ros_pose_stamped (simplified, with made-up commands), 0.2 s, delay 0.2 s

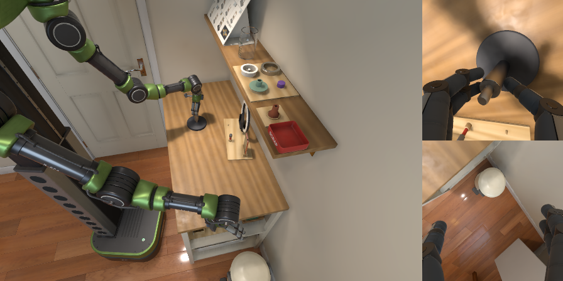R 691 -275 1034, 30 -4 -95, 90 -31 29, 126, tips 0 -75 146, 12 74 147, -12 74 147. L 504 508 927, -6 -29 -95, 20 93 -30, 27, tips 0 24 146, 12 -20 147, -12 -19 147. Base. Camera 639 -553 1917, -2 64 -77, 100 5 1
right_pose: {position: {x: 0.6911, y: -0.2752, z: 1.0340}, orientation: {x: 0.801, y: 0.579, z: 0.110, w: 0.105}}
right_gripper: {position: 0.1261}
right_thumb: {thumb_x: 0.0000, thumb_y: -0.0748, thumb_z: 0.1456}
right_index: {index_x: 0.0115, index_y: 0.0736, index_z: 0.1467}
right_middle: {middle_x: -0.0115, middle_y: 0.0736, middle_z: 0.1467}
left_pose: {position: {x: 0.5043, y: 0.5079, z: 0.9270}, orientation: {x: -0.106, y: -0.983, z: 0.151, w: 0.013}}
left_gripper: {position: 0.0267}
left_thumb: {thumb_x: 0.0000, thumb_y: 0.0243, thumb_z: 0.1458}
left_index: {index_x: 0.0115, index_y: -0.0201, index_z: 0.1467}
left_middle: {middle_x: -0.0115, middle_y: -0.0190, middle_z: 0.1469}
base: {forward: 0.0000, left: 0.0000, turn_left: 0.000}

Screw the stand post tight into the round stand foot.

right_pose: {position: {x: 0.6910, y: -0.2751, z: 1.0340}, orientation: {x: 0.801, y: 0.579, z: 0.110, w: 0.105}}
left_pose: {position: {x: 0.5034, y: 0.5077, z: 0.9268}, orientation: {x: 0.377, y: -0.914, z: 0.139, w: -0.057}}
left_gripper: {position: 0.0302}
left_index: {index_x: 0.0115, index_y: -0.0230, index_z: 0.1467}
left_middle: {middle_x: -0.0115, middle_y: -0.0235, middle_z: 0.1470}
base: {forward: 0.0001, left: 0.0001, turn_left: 0.000}
